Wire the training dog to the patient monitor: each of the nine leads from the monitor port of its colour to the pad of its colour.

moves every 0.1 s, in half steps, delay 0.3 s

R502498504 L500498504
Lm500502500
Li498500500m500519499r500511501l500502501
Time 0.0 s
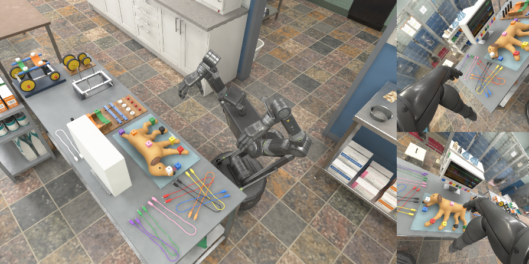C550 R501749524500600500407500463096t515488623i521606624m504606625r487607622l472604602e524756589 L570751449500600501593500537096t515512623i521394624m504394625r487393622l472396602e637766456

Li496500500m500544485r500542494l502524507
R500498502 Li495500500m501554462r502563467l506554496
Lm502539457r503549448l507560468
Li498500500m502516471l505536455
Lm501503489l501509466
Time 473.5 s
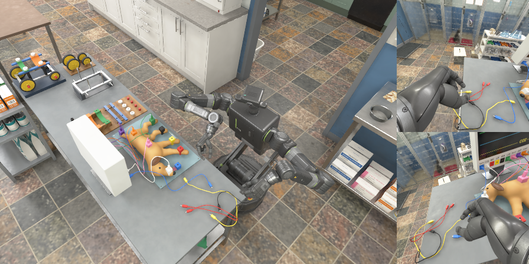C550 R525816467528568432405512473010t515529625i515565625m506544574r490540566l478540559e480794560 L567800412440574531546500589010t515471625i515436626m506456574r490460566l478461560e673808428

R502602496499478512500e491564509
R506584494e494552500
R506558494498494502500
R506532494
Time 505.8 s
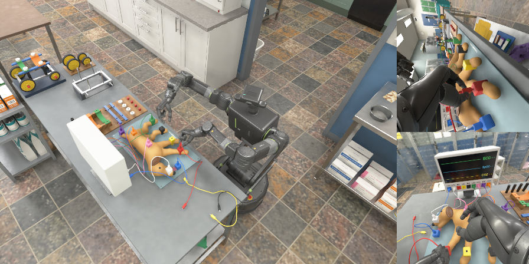C550 R465800522526574438408500461010t514529624i515564625m506543574r490540566l479539560e490805628 L487840509447569451568500427000t516464624i517442625m507455563r490457556l478458551e572790451

L505518492
L505518492
L503518492
L499518492
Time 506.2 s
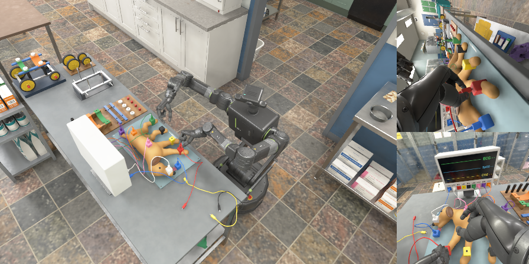C550 R465800522526574438408500461010t514529624i515564625m506543574r490540566l479539560e490805628 L487841509446569451568501427000t515464624i516442625m507455563r490457556l478458551e572790450

L500518494t503474488
L502518496
L504516498
L506516498
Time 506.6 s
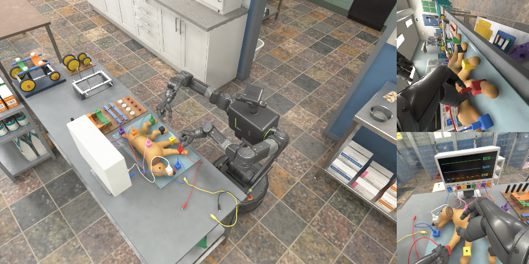C550 R465800522526574438408500461010t514529624i515564625m506543574r490540566l479539560e490805628 L487841509446569451568501427000t514464624i516442625m507455563r490457556l478458551e572791450

L506514496
L503512492t507476490
hold
L501512492
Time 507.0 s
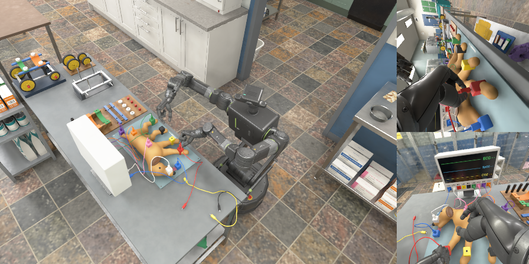C550 R465800522526574438408500461010t514529624i515564625m506543574r490540566l479539560e490805628 L488842509446569451568501427000t511462623i516441626m507455563r490457556l478458551e572791450

hold
hold
L504512494
L504510496
